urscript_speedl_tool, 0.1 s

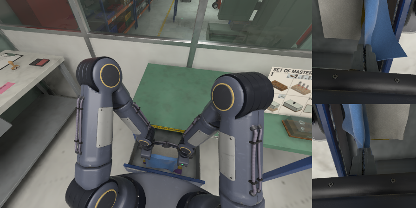R 133 738 224, 0 100 0, 20 0 98, 2. L -40 737 258, 0 100 0, -19 0 -98, 3. Base. Head 10 50. Camera 1586, 0 77 64, 100 0 0

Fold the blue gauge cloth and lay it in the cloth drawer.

speedl(in_tool([0.000, 0.000, 0.040, 0.00, 0.00, 0.00]), a=5) # right
rq_move(255) # right
speedl(in_tool([0.000, 0.000, 0.040, 0.00, 0.00, 0.00]), a=5) # left
rq_move(255) # left
set_base([0.000, 0.000, 0.00])
set_head([0.00, 0.00])
